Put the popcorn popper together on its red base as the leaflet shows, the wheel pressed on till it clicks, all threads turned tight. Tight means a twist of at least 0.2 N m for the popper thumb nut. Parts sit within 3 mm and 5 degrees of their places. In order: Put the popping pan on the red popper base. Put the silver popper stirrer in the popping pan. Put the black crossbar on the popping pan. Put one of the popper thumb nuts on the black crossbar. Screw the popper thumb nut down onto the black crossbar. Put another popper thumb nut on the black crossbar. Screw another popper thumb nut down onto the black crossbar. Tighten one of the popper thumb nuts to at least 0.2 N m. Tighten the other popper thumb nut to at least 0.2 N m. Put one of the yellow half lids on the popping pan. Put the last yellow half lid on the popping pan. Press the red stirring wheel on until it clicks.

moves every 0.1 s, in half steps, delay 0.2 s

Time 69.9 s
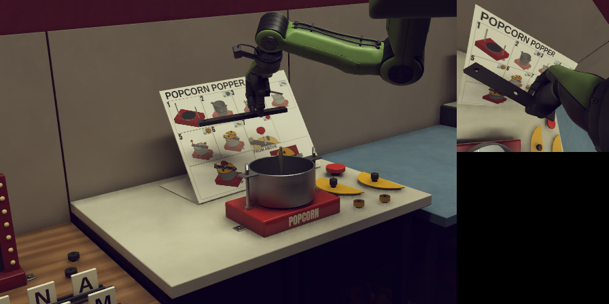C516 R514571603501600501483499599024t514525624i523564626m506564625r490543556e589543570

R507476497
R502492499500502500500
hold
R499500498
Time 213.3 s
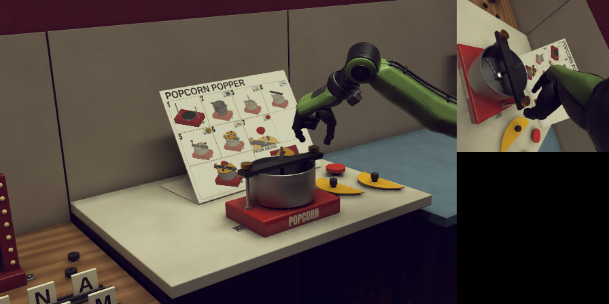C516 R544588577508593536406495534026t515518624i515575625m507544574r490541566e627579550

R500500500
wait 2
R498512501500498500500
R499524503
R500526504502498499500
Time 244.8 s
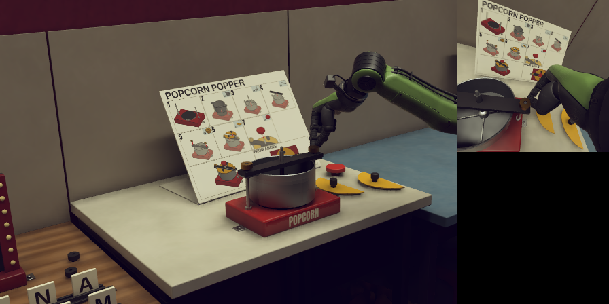C516 R546592582472596498472494596000t511545619i518554626m506544567r490542559e634579555

Rt504494503i499500500m500500501r500499501
Rt503486504i499508501m500500503r500499503
Rt503477504i498518501m500500505r500499505
Rt503474504i498520500m500500505r500499505
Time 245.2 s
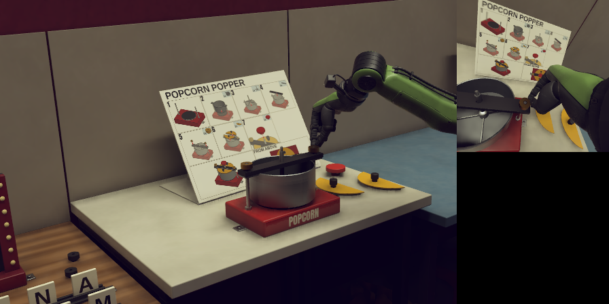C516 R546592582472596498472494596000t511544619i517555626m506544569r490541561e634579555

Rt505474504
Rt506472504
R498504488t508470504m500500501
Rt509467504i500501500
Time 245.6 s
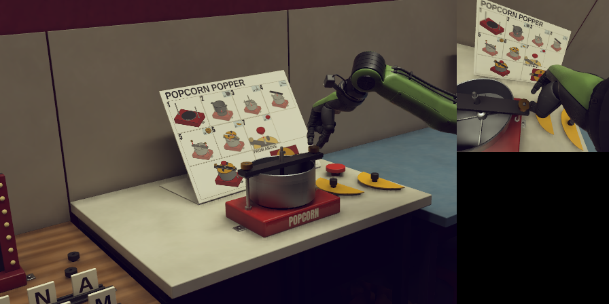C516 R546592583472596498472494596008t511536620i516574626m506544574r490540566e634579556

R497504486t510464504i499501499
R496504484t511463504
Rt513463503
Rt514461502
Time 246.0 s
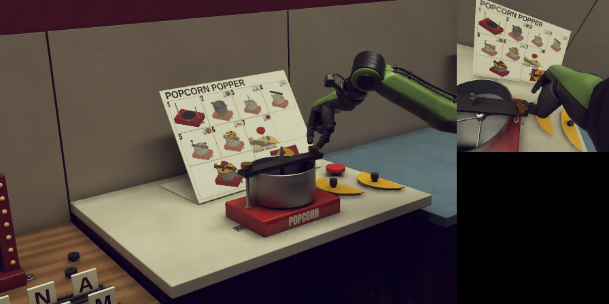C516 R546592584472596498472494596012t511532621i515575625m506544574r490540566e634579556

Rt515459501
Rt516457500
Rt515455499
Rt513454498
Rt516455498
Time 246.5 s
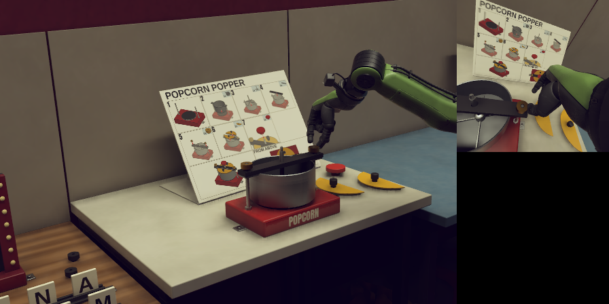C516 R546592585472596497472494596014t512531622i515576625m506544574r490540566e633578556

Rt513456498
Rt508459498
Rt510461498
Rt511463498
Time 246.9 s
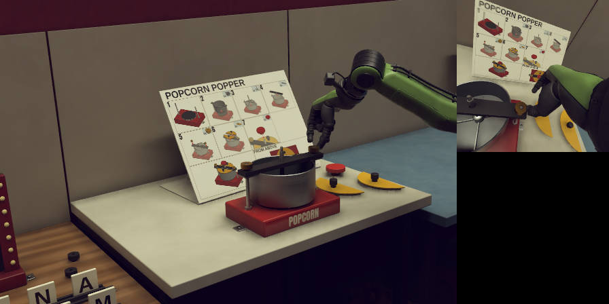C516 R546591586472596497471494596018t512527624i515576625m506544574r490540566e634578556

R495510470t511464498
R496510472t511465499
Rt510466499
Rt510467499
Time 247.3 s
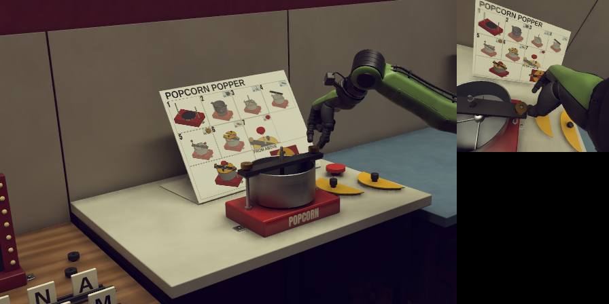C516 R546592585472596497471494596016t512528623i515576625m506544574r490540566e634579556

Rt509468500
R495506481500500500500t507469500
R498504490500504500500t508470501
R501500502500508500500t508471501
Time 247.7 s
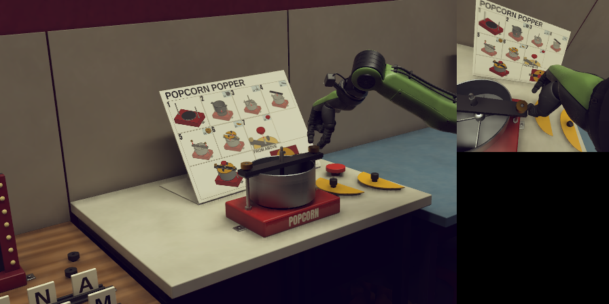C516 R546592584472596498472494596014t512531622i515576625m506544574r490540566e634579556

R507492523500510500500t501500500
R509484531500510500500t497513501
R508476522500508500500t497514501
R503472503t499512501
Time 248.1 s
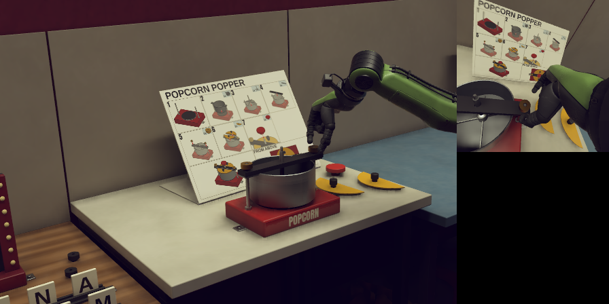C516 R545591584472596499475494597041t518504623i515576625m506544574r490540566e633578556

R496476491
R496484491500498500500t499502500
R498494494
hold
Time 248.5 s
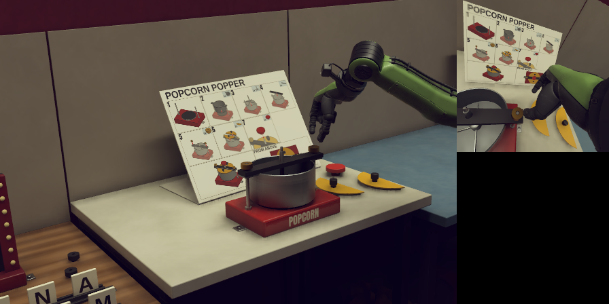C516 R546586586472596500479494598026t515519624i515576625m506544574r490540566e632576558

hold
hold
hold
hold
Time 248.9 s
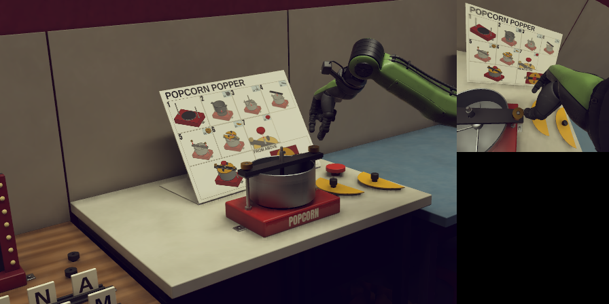C516 R546586586472596499479494598026t515519624i515576625m506544574r490540566e632576558

hold
R499502498
hold
hold
hold
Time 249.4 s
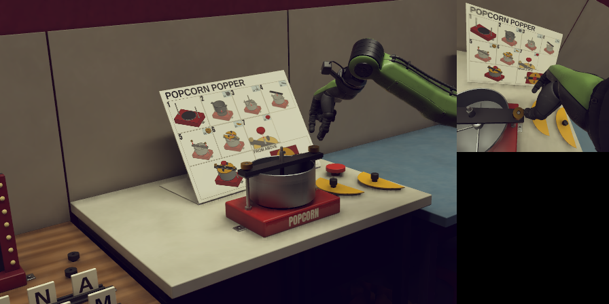C516 R546586586472596499478495598026t515519624i515576625m506544574r490540566e632576558

R497500497502492495500
R495502493505484490500
R494502489508478486500
R495502487509476484500
R495502487509474484500
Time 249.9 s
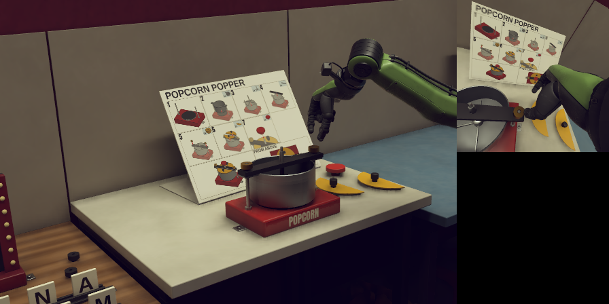C516 R546586585476597499471494596026t515519624i515576625m506544574r490540566e631576557

R493504488509472484500
R493504486509472484500
R493502486509472484500
R495500487511472483500
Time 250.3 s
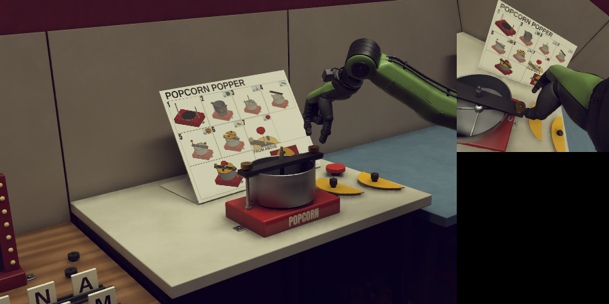C516 R545587583488599503452492588026t515519624i515576625m506544574r490540566e629576555

R496500489511472483500
R494502489511472483500
R493502488511472485500
R493500488511472485500
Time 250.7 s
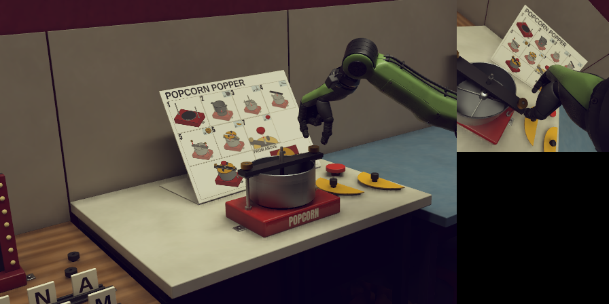C516 R545587580499600509435492575026t515519624i515576625m506544574r490540566e626576553

R494500489510474486500
R495508491508480488500
R496518495506486493500
R499526496503492497500
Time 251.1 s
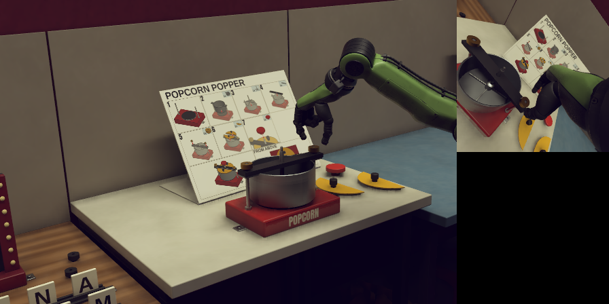C516 R544587579506598516422494562026t515519624i515576625m506544574r490540566e625576551

R499528498
R499518498500498500500
hold
hold
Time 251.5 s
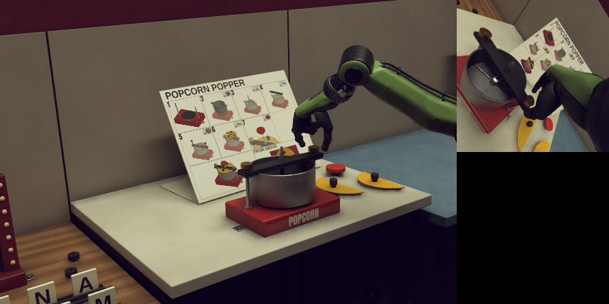C516 R543593578508598519417496556026t515519624i515576625m506544574r490540566e626578550

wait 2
Rt500503500i500496500
Rt500504500i500495500
Ri500495500
Rt500504500i500495500
